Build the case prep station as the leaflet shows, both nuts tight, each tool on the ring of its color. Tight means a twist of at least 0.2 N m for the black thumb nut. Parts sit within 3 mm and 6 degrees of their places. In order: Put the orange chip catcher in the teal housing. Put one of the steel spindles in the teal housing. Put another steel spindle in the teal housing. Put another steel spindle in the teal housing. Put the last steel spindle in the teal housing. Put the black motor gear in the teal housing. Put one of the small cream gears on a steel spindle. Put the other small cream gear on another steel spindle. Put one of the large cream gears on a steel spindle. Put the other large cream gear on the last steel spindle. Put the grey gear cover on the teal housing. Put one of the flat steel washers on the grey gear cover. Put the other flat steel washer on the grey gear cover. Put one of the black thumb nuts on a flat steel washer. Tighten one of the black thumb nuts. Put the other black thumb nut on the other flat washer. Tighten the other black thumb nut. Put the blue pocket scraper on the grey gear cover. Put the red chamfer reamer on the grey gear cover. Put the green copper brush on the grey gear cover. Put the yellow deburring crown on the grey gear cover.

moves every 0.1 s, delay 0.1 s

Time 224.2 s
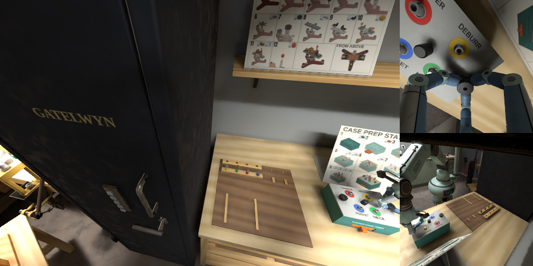C540 R686657321500600500600500493020t500480632i516507632m484508632e618564276

R499501499500556500500
R499501499500556500500
R499501499500555499500
R499501499500555499500
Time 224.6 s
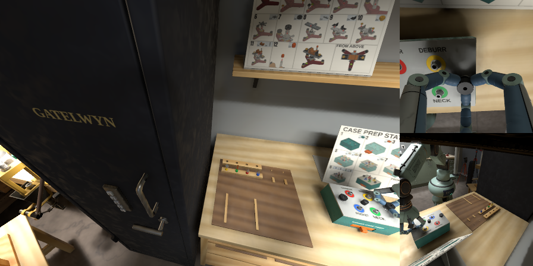C540 R686657321500600500562500422020t500480632i516507632m484508631e618564275

R499501500500555500500
R499501500500555500500
R499501500500555500500
R499501500500556500500
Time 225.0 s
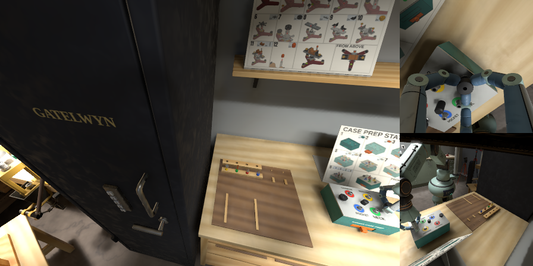C540 R686657321500600500485500401020t500480632i516507632m484508631e618563275

R499501500500551500500
R499501500500532500500
R500501500500512500500
hold
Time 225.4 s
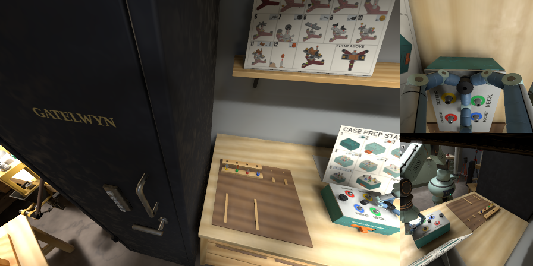C540 R685657320500600500432500427020t500480632i516507632m484508631e618563275

hold
Rt500504498i494497496m504496497
Rt500502499i498499499m502499499
Rt500499500i501500500m499500500
Rt500497500i503502500m497502500
Rt500497500
hold
R500500500500496500500i502501500
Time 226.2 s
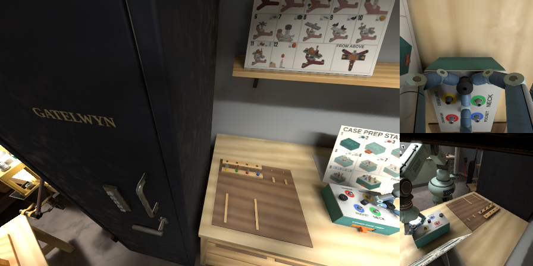C540 R685657320500600500432500427026t500477632i518508632m482509632e618563275

R500499500500477500500t500501500i501502500m499501500
R500499500500456500500i501502501m499501501
R500499501500446500500
R500500501500445500500m500501501
